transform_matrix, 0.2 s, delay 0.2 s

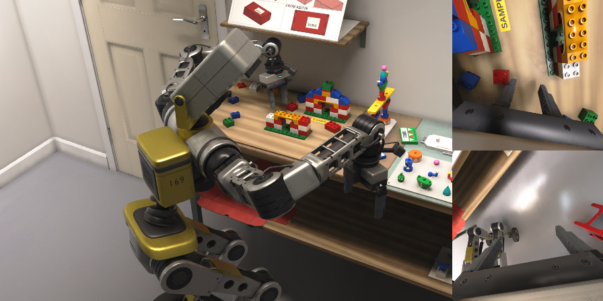R 291 -447 159, 0 0 -100, 0 -100 0, 110. L 471 262 59, 1 -15 -99, -99 -12 0, 46. Base. Camera -455 -1324 1074, 34 76 -55, 89 -45 -8
right matrix: 1.000 0.001 0.000 0.291 0.001 -1.000 0.000 -0.447 0.000 0.000 -1.000 0.159; gripper: 0.110
left matrix: 0.114 -0.993 0.015 0.471 -0.982 -0.115 -0.151 0.262 0.152 0.003 -0.988 0.059; gripper: 0.046
base: 0.000 0.000 0.000

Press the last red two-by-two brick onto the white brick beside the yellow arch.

right matrix: 1.000 0.000 0.000 0.292 0.000 -1.000 0.000 -0.447 0.000 0.000 -1.000 0.159
left matrix: 0.258 -0.965 0.036 0.530 -0.956 -0.261 -0.132 0.270 0.137 0.000 -0.991 0.056
